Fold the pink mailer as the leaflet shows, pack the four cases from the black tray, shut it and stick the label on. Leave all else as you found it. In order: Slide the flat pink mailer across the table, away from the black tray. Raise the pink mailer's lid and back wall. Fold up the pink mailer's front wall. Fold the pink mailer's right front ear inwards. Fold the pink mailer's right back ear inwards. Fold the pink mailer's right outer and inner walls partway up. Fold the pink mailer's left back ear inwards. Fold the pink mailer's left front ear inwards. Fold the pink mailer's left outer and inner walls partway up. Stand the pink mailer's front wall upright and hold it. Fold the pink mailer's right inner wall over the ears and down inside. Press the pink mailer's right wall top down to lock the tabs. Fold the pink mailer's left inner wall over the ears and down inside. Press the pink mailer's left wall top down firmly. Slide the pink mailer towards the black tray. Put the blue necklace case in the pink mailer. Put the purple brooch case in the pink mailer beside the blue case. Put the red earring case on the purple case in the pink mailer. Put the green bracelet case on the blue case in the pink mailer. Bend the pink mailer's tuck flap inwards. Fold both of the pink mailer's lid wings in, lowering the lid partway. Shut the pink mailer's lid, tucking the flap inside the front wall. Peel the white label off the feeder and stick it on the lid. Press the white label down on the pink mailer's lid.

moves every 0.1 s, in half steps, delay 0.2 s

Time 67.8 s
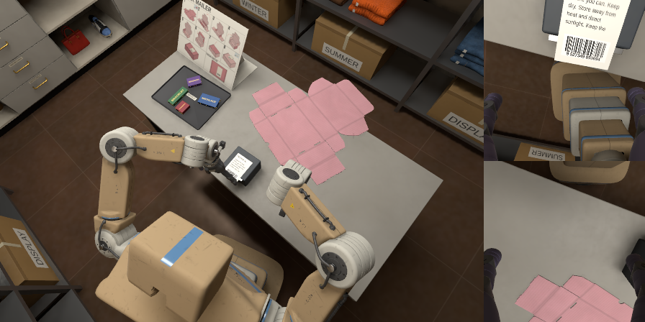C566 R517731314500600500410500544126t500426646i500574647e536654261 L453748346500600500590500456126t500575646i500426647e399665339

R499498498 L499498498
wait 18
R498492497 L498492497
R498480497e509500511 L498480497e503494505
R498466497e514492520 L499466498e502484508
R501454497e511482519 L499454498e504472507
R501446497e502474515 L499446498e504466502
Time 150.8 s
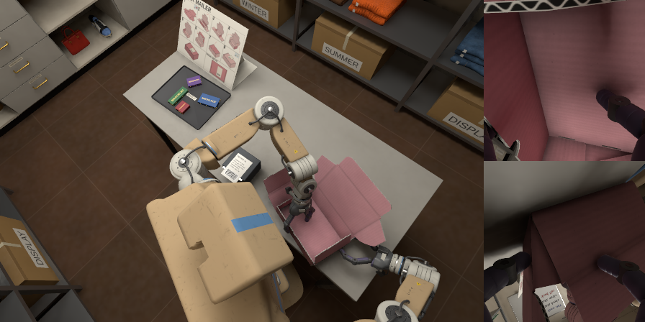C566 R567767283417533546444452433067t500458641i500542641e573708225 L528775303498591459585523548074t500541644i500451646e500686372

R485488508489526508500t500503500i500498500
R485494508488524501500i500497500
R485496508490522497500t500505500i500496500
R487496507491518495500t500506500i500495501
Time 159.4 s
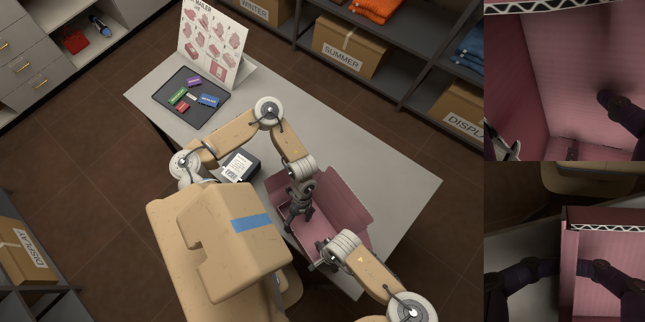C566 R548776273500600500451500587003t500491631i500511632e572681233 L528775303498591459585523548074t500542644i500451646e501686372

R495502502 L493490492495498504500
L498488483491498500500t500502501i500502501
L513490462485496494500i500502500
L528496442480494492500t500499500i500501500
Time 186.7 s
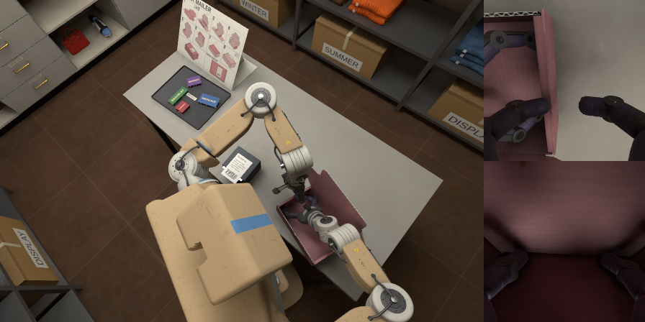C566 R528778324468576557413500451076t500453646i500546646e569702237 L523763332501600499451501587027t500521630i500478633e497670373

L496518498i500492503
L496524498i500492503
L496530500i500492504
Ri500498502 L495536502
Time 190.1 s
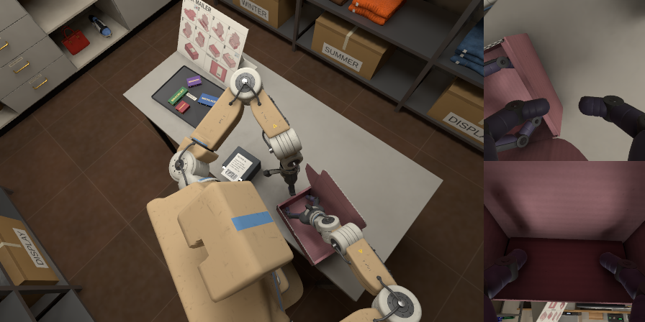C566 R529770322469577556412500452076t500453646i500545647e572696235 L519754338506600493490508599026t500521630i500479631e485665383

R531436431495500497500 L475484532494560486500e432506539
R536460417493500496500 L471488535496558482500
R540476410490498497500e508462423 L469490538498558483500
R541486404488498496500 L468492540498558481500
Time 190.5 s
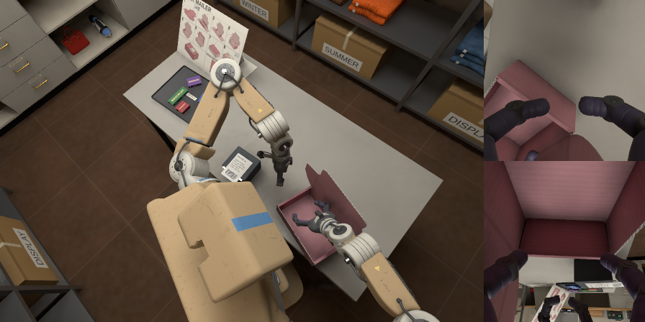C566 R535754310471578555412501452076t500454646i500546647e576684222 L514751345510598483535512593026t500521630i500479631e470665392

R541486402488500494500 L468492540497558480500
R541486402488500494500 L468490540497558480500e425516520
R541488402488498494500 L472492537498556481500e436516514
R537488402487498495500 L482494522499534488500
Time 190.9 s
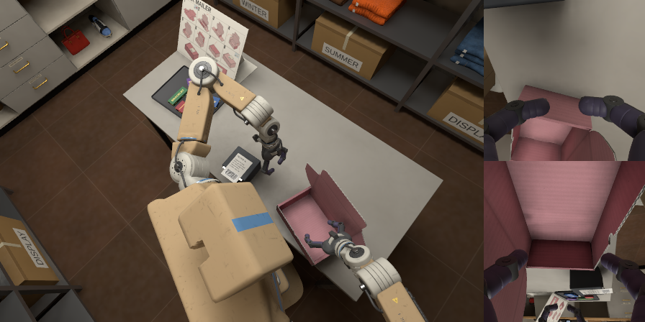C566 R544750291473583550412501452076t500454646i500546646e577677204 L508749353515596475571507570026t500521630i500479631e452670399

R535488401487500495500
R534484398488500494500
R530484398486500493500
R528486397486500493500
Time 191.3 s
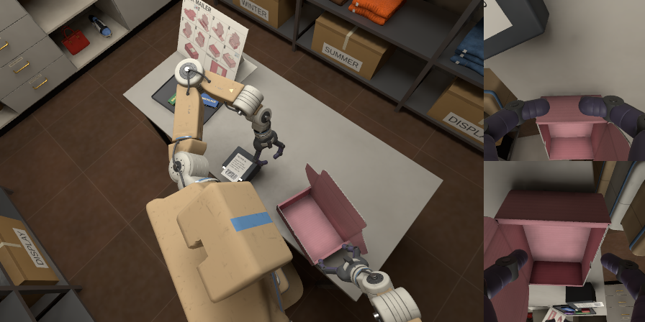C566 R552747270477587543412500452076t500454646i500546646e574673186 L504748359517594470587500549026t500521630i500479631e443673401

R525488407486500493500
R515492440
R505496478
R499498497497498501500 L500498500500502500500
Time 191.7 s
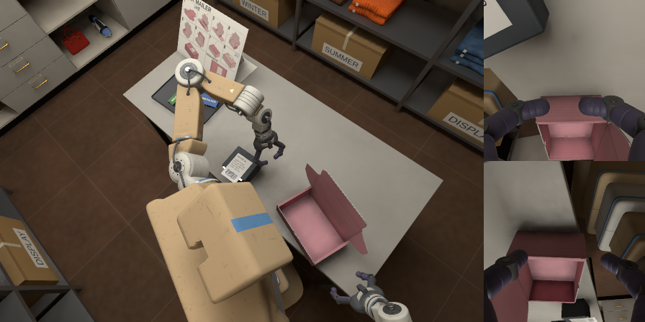C566 R558744249482592535412501452076t500454646i500546646e567672170 L504748358517594470587500549026t500521630i500479631e443673401

hold
hold
L496498498
hold
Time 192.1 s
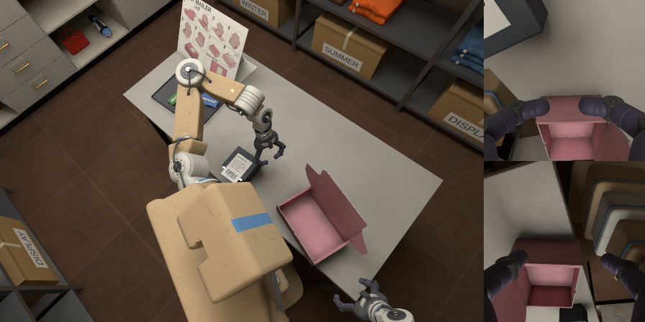C566 R559744246482593533413500451076t500454646i500546646e567672169 L504748359516594470588500548026t500521630i500479631e444673401

R499498497
hold
R499498497
R499498497
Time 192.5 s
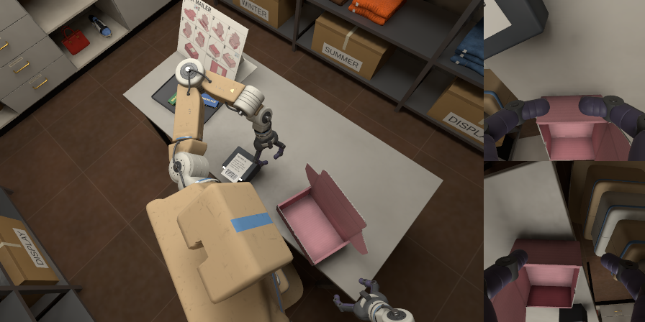C566 R559744246482593533413500451076t500454646i500546646e567672169 L504748359516594470588500548026t500521630i500479631e443673401

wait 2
Rt500498501i500501501
Rt500491502i500508502
Rt500483502i500518502
Rt500479501i500523500
Rt500483499i500520498
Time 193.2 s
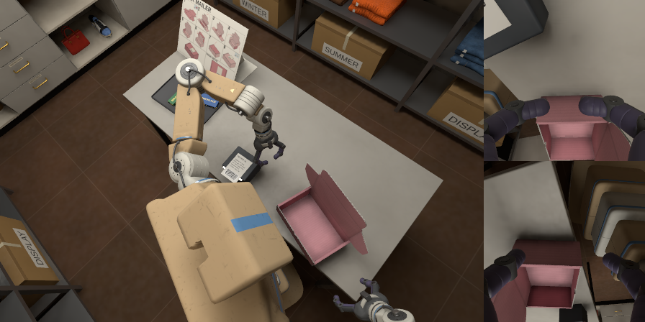C566 R559744246482593533413500451086t500448647i500551648e566672169 L504748359516594470588500548026t500521630i500479631e443673401

Rt500489498
Rt500493498i500505499
Rt500496499
Rt500499499
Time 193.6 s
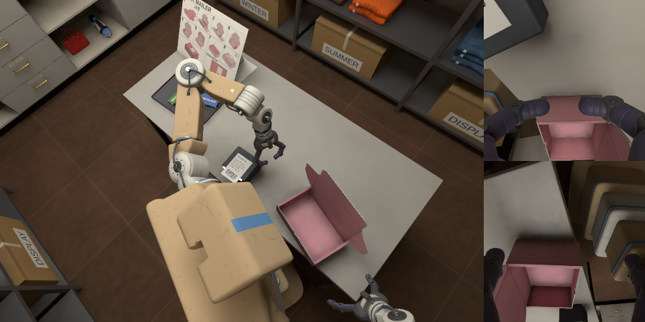C566 R559744246482593533413500451126t500428647i500573647e566672169 L504748359516594470588500548026t500521630i500479631e443673401

Lt500502502i500498502
Lt500512511i500487511
Lt500532517i500468517
Lt500541514i500459514
